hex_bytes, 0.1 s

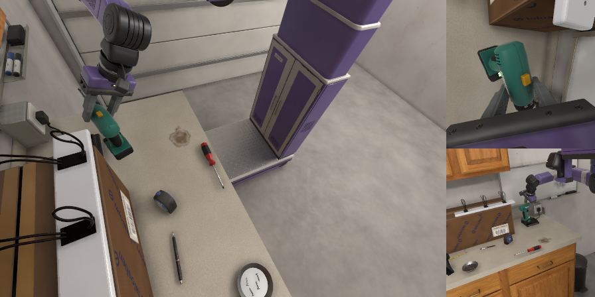R -310 445 395, -49 85 -20, -63 -51 -58, 47. Camera 667, 8 82 57, 100 -9 0

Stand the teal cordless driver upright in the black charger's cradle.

7348A189E81E7AA889A92
